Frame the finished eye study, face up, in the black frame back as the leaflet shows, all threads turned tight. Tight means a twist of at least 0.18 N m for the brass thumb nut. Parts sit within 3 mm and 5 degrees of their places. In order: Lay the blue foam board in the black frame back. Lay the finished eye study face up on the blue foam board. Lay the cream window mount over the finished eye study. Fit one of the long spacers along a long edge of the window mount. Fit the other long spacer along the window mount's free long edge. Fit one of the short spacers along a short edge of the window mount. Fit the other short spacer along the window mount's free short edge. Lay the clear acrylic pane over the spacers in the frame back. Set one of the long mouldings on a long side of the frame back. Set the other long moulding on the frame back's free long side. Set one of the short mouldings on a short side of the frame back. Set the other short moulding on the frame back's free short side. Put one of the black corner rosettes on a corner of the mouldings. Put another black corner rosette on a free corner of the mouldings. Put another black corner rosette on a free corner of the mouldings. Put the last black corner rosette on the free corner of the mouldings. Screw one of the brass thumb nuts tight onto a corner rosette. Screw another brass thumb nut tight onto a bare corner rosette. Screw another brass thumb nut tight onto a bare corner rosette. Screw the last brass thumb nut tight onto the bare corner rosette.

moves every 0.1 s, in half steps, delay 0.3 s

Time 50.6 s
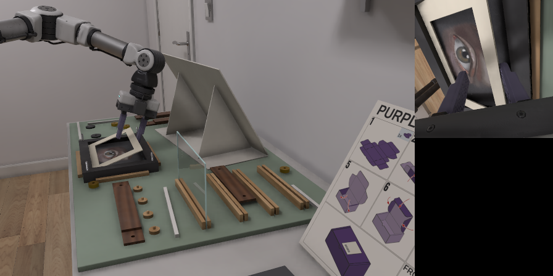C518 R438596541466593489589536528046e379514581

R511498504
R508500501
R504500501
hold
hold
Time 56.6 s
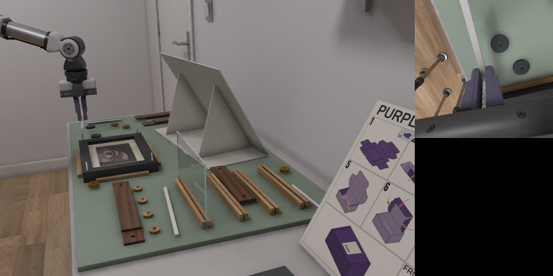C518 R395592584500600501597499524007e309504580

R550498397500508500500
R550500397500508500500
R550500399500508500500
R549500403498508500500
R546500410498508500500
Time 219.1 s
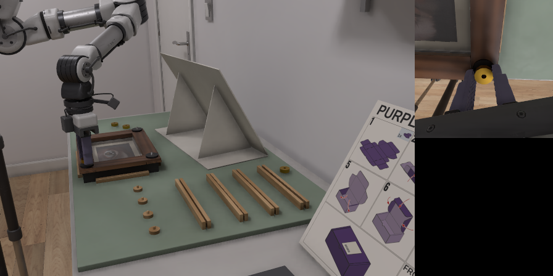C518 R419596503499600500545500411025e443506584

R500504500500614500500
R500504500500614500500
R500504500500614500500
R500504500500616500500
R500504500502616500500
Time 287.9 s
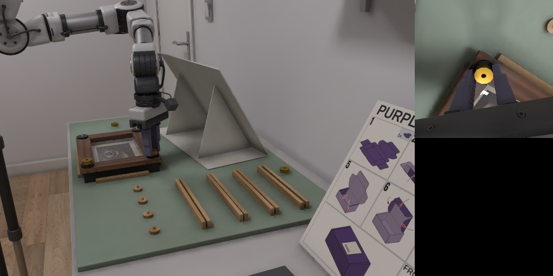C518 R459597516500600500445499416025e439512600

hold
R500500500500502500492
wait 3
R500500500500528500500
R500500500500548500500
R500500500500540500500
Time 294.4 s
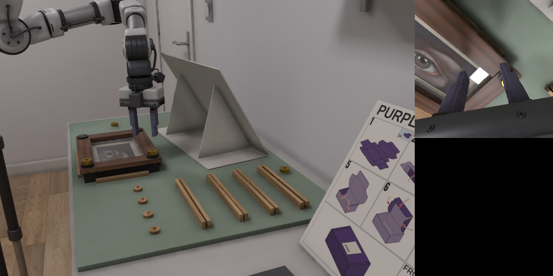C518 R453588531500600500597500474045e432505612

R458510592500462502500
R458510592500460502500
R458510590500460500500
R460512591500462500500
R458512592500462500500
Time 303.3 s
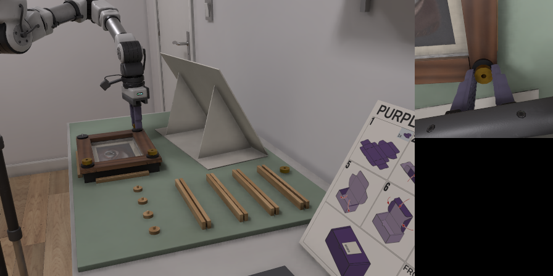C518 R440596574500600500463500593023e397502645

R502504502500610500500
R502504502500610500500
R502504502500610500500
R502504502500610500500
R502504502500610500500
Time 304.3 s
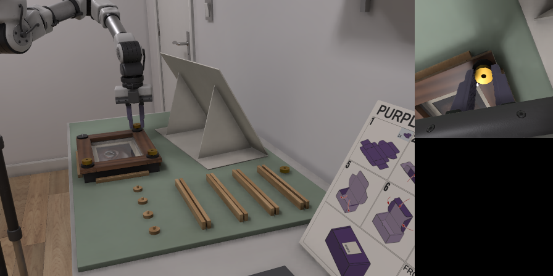C518 R440596574500600500600500504023e398499644

R504504503500610500500
R504504503500610500500
R504504503500610500500
R504504503500610498500
R504504503500610498500
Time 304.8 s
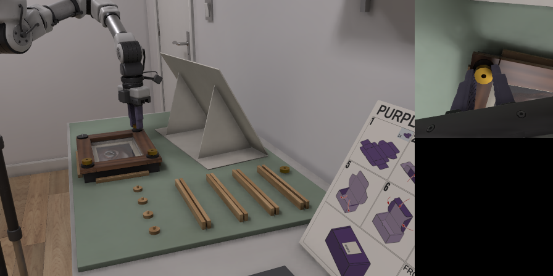C518 R440596574500600499560499420023e398498644

R504504503500610500500
R504504501500610500500
R504504501500610500500
R502504500500602500500
R502504500500566498500
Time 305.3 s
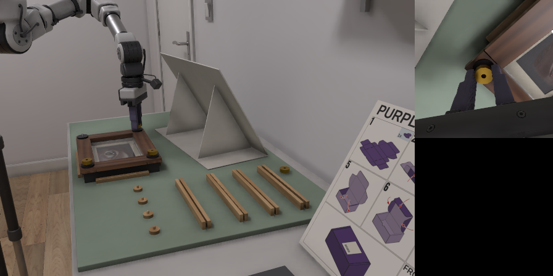C518 R440596574499600499469499405023e398497643

R502504500500528500500
hold
hold
R502504500500500500510
hold
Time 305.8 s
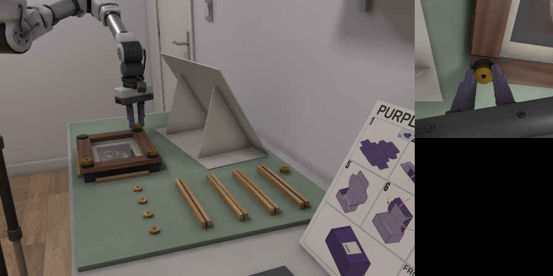C518 R440596574499600500422499437023e398497643

hold
hold
R502500500500492500500
R500498500500454500500
R500498500500412498500
R500500500500388498500
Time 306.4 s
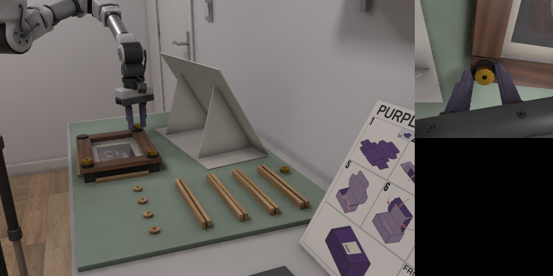C518 R440597574499600500422499437033e399497643

R500500500500382500500
R500500500498382500500
R500500500498382500500
R500500500500382500500
R500500500500382500500
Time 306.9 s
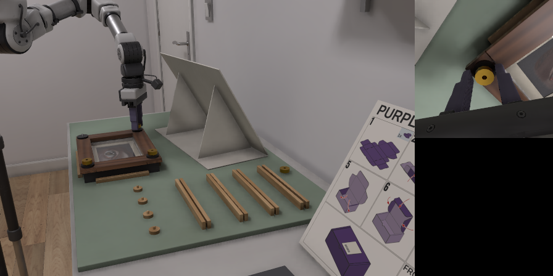C518 R440596574500600500493499400033e398497643

R500500500500382500500
R500502500500382500500
R500500500500382500500e499512504
R500500500500382500500
R500500500500382500500
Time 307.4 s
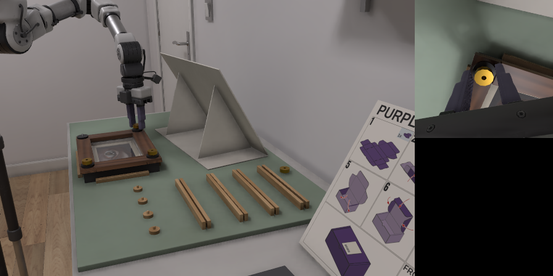C518 R440596575500600500583499444033e398498644

R500500500500384500500
R500500500500382500500
R500500500500382500500
R500500500500382500500
R500500500500382500500
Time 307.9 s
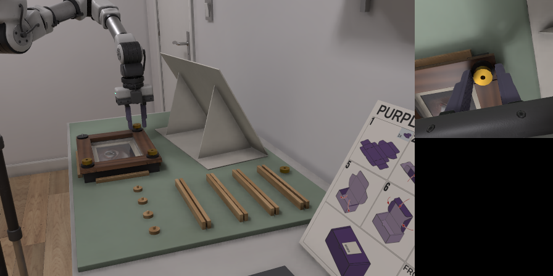C518 R440596575500600500591500542033e398500644

R500500500500382500500
R500500500500382498500
R500500500500382498500
R498500500500382500500e497514504
R500500500500382500500
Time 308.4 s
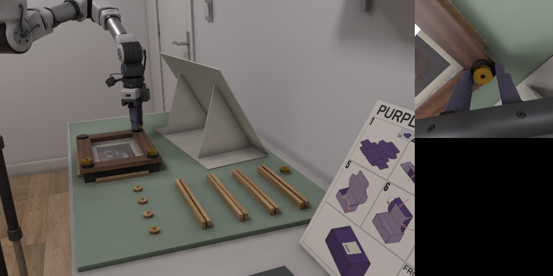C518 R440596575499600500509500600033e398501645

R500502500500382500500
R500500500500382500500
R500500500500382500492
R500500500500382500500
R500500500500398500500
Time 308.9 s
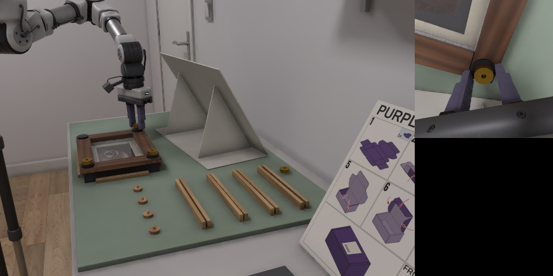C518 R440597574499600500418499558033e397504645

R500500500500476500500
R500500500500560500500
R502500500500608500492
R500500500500616500500
R500500500500618500500
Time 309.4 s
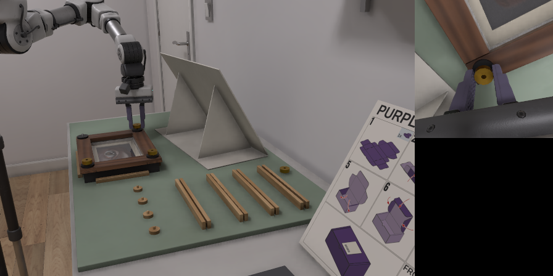C518 R440596574499600500400499499025e396506646

R500500500500618500500
R500500500500618500492
R500500502500618500500
R500500502500618500500
R500500502500618500500
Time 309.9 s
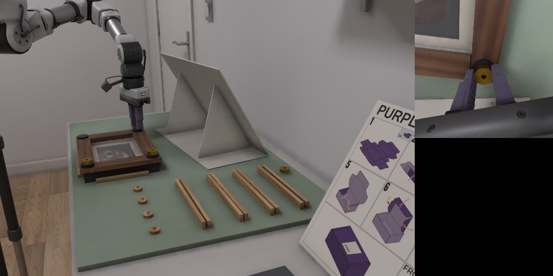C518 R440596574500600500447500585023e397503645

R500500502500618500500
R500500502500618500500
R500500502500618500500
R502500502500618500500
R502500502500618500500
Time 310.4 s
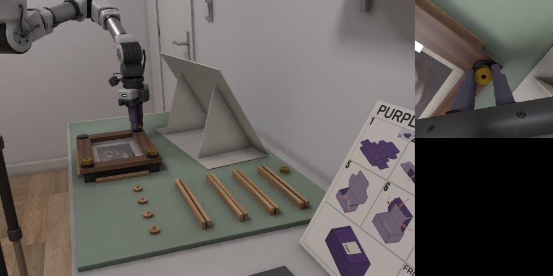C518 R440597574500600500547500588023e397501645

R502500502500618500500
R502500502500618500500
R502500502500618498500
R502500502500618498500
R502500502500618500500
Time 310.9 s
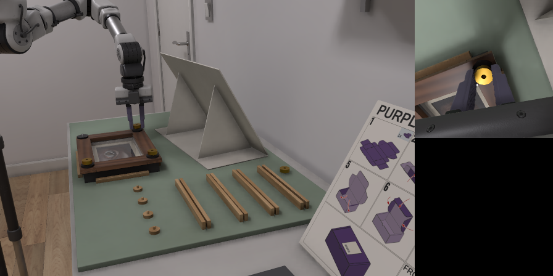C518 R440597574500600500600500504023e398500644

R502500502500618500500
R502500502500618498500
R502498502500618498500
R502498502500618500500
R502498502500618500500
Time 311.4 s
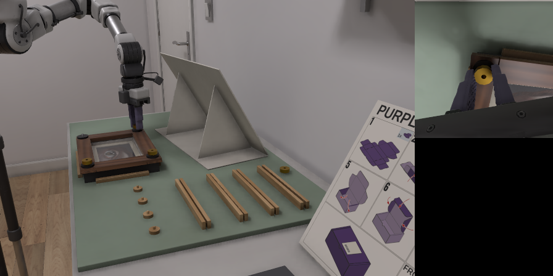C518 R440597574500600499554499416023e398498644

R502498500500618500500
R502498500500618500500
R502498500500610500510
R502498500500572500500
hold
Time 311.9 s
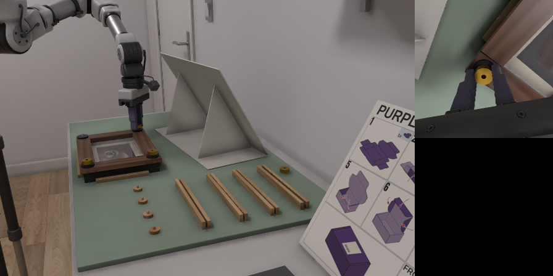C518 R440597574499600499455499411023e398497643

hold
R500500500500500500500
hold
hold
hold
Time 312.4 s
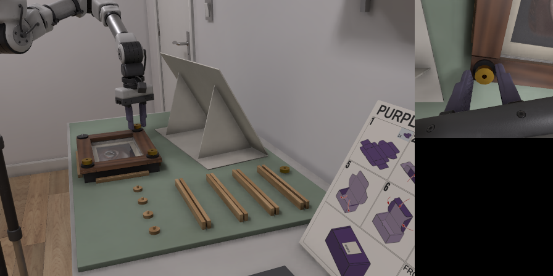C518 R440597574499600500422499438033e398497643

R500500500500454500500
R500500500500408500500
R500500500500384500500
R500500500500382500500
R500500500500382500500
R500500500500382500500
R500500500500382500500
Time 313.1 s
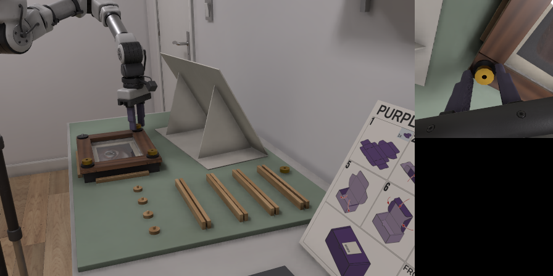C518 R440597574499600500462499407033e398497643

R500500500500382500500
R500500500500382500500
R500500500500382498500e495508507
R500500500500382498500
R500500500500382500500
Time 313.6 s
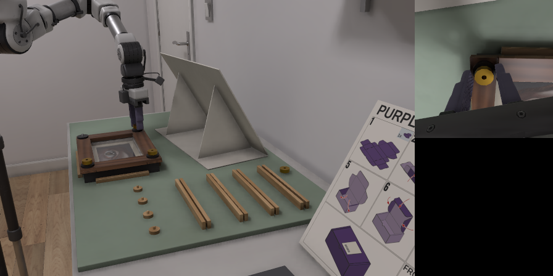C518 R440597574500600500561500421033e398498643

R500500500500382500500
R500500500500382500500
R500500500500382500500
R500500500498382500500
R500500500500382500500
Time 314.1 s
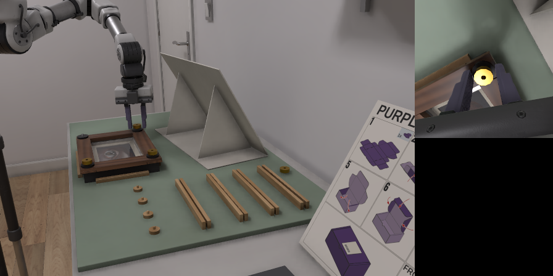C518 R440597575500600500599500513033e398499644

R500500500500382500500
R500500500500382500500
R500500500500382500500
R500500500500382500500e500514502
R500500500500382500500
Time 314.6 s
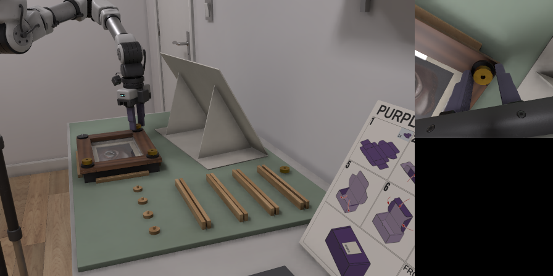C518 R440597575500600500539500592033e398501644

R500500500500382500500
R500500500500382500500
R500500500502382500500
R500500500502382500492
R500500500500382500500
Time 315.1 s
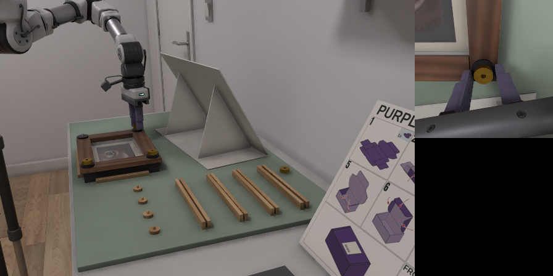C518 R440596575499600500440500580033e397503645

R500500500500398500500
R500500500500474500500
R500500500500560500500
R500500500500608500492
R500500500500618500500
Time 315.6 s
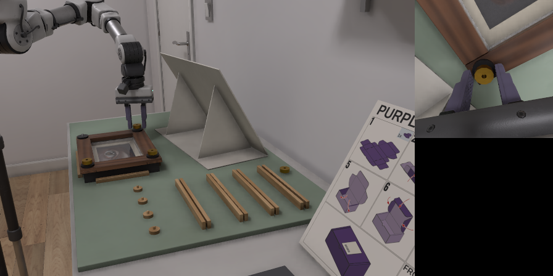C518 R440596575499600500400499492033e397505646

R500500500500618500500
R500500500500618500500
R500500502500618500492
R500500502500618500500
R500500502500618500500
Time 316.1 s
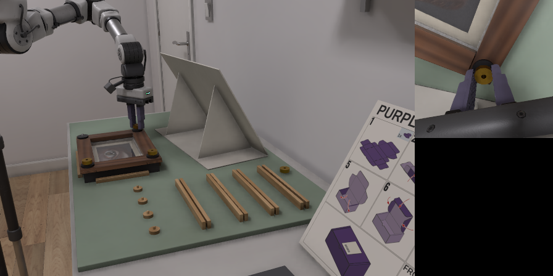C518 R440597574499600500424499565023e397503645

R500500502500618500500
R500500502500618500500
R500500502500618500500
R500500502500618500500
R500500502500618500500
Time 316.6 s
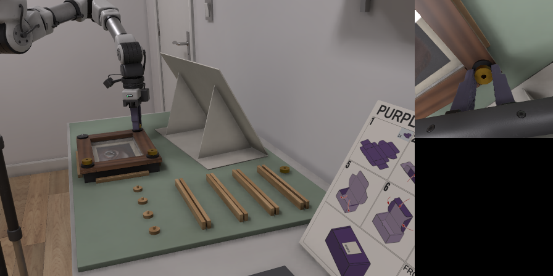C518 R440597574500600501518499598023e398501644

R500500502500618500500
R500498502500618500500
R502498502500618500500
R502498502500618500500
R502498502500618500500
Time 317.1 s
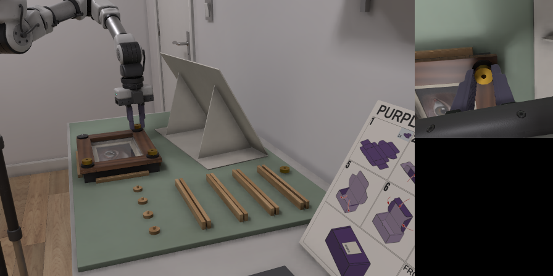C518 R440597574501600500594499535023e398499644

R502498502500618500500
R502498502500618500500
R502498502500618500500
R502498502500618500500
R502498502500618500500
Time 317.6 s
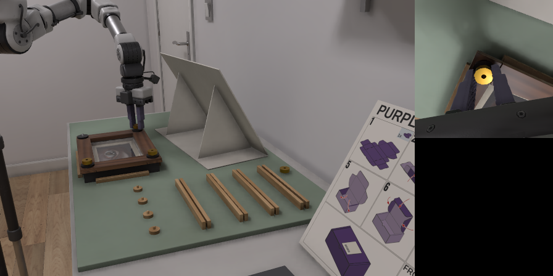C518 R440597574500600499577499436023e398498644

R502498502500616500500
R502498500500616498500
R502498500500618498500
R502498500500612500510
R502498500500572500500
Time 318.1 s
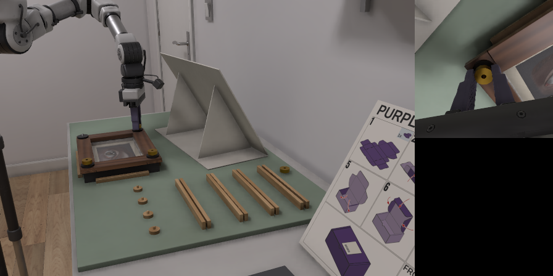C518 R440597574499600499484499401023e398497643

R502498500500528498500
hold
R500498500500500500500
hold
hold
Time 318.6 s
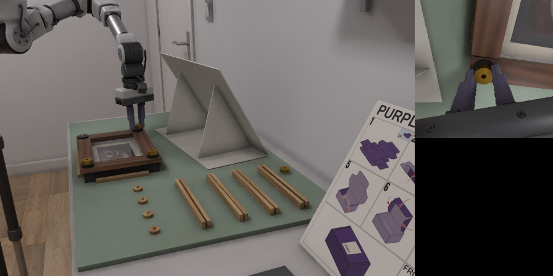C518 R440597574499600500422499437027e398497643

hold
R500500500500454500500
R500500500500408500500
R500500500500384500500
R500500500500382500500
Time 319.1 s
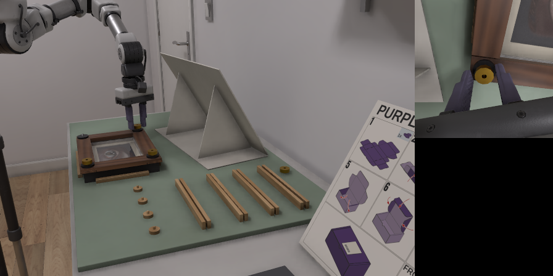C518 R440596574499600500423499436033e398497643

R500500500500382500500
R500500500500382500500
R500500500500382500500
R500500500500382500500e497510506
R500500500500382500500
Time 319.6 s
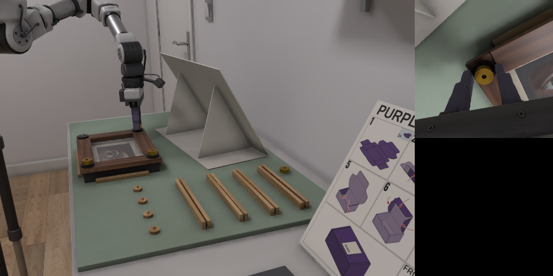C518 R440596574500600499514499401033e398497643

R500500500500382500500
R500502500500382500500
R500500500500382500500
R500500500500382500500
R500500500500382500500
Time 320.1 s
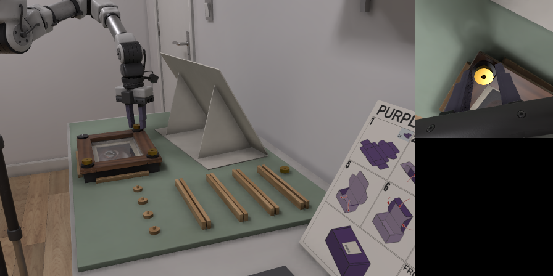C518 R440596574500600500593500462033e398499644

R500500500500382500500
R500500500500382500500
R500500500500382500500
R500500500500382500500
R500500500500382500500
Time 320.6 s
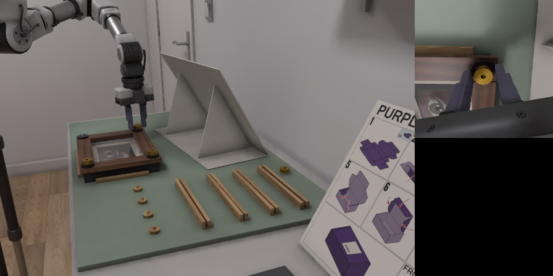C518 R440596575500600500579500561033e398500644

R498500500500382500500e497514504
R500500500500382500500
R500500500500382500500
R500500500502382500500
R498500500502382500500
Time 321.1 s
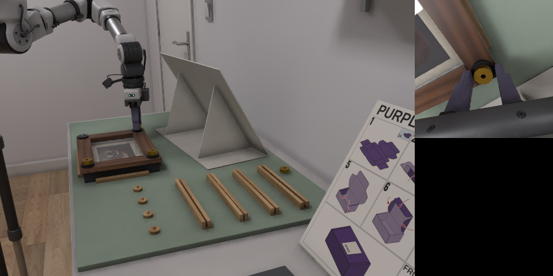C518 R440597574500600500487500599033e397502645

R500500500500382500500
R500500500500382500492
R500500500500382500500
R500500500500398500500
R500500500500474500500
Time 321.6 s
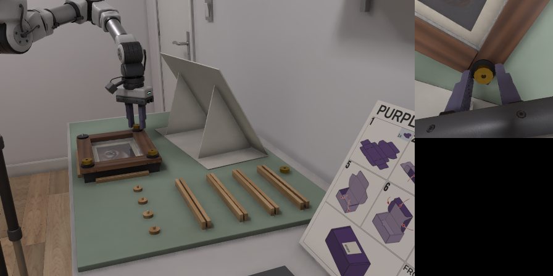C518 R440596574499600500408499539033e397504645

R500500500500560500500
R500500500500608500492
R500500500500618500500
R500500500500618500500
R500500500500618500500
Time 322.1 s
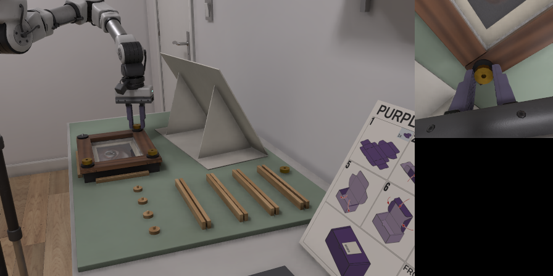C518 R440596574499600500402499518024e397505646

R500500500500618500492
R500500500500618500500
R500500502500618500500
R500500502500618500500
R500500502500618500500
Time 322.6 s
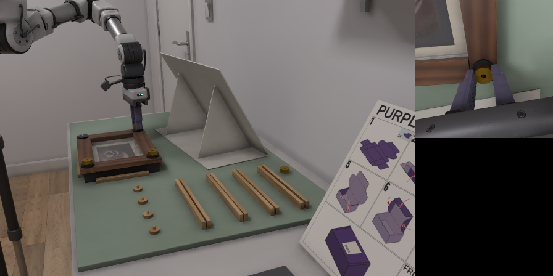C518 R440597574500600501466499594023e398502645

R500500502500618500500
R500500502500618500500
R500500502500618500500
R500500502500618500500
R500498502500618500500
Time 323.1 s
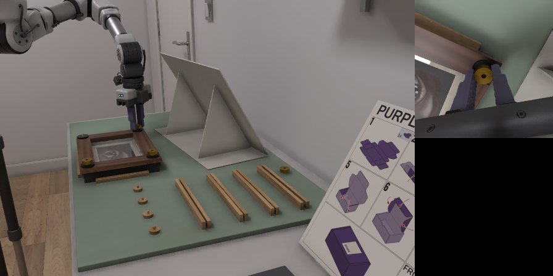C518 R440597574500600500564499577023e398500644

R500498502500618500500
R500498502500618500500
R502498502500618500500
R502498502500618500500
R502498502500618500500
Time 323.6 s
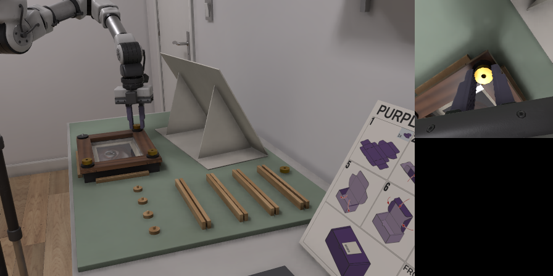C518 R440597574500600500599499484023e398499644

R502498502500618500500
R502498502500618500500
R502498502500618500500
R502498500500618500500
R502498500500618500500
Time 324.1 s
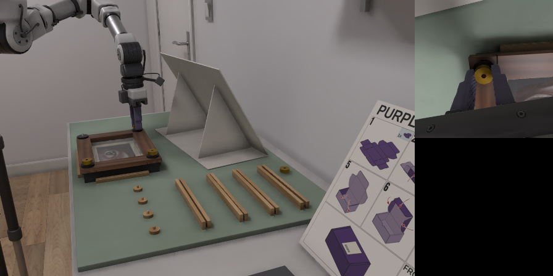C518 R440597574500600499536499407023e398498643

R502498500500618500500
R502498500500610500510
R502498500500572500500
hold
hold
